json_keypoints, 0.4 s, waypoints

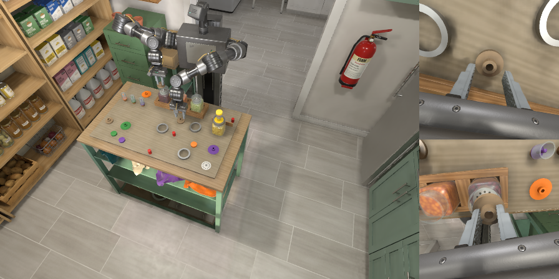R 405 -214 203, 0 -1 -100, 1 -100 1, 25. L 549 -43 66, 0 0 -100, -4 -100 0, 46. Base. Camera 1609 432 1341, -58 -15 -80, -24 97 -1
{"right": {"points": [404.7, -213.1, 323.2, 404.7, -191.4, 203.1, 405.0, -236.3, 203.3]}, "left": {"points": [549.3, -43.2, 186.0, 547.9, -76.3, 66.1, 550.7, -10.5, 66.0]}, "base": [0.0, 0.0, 0.000]}

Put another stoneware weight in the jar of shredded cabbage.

{"right": {"points": [402.1, -210.7, 313.2, 401.9, -190.0, 193.2, 402.0, -230.8, 193.1]}, "left": {"points": [549.1, -43.1, 182.0, 547.9, -76.3, 62.1, 550.7, -10.5, 62.0]}}
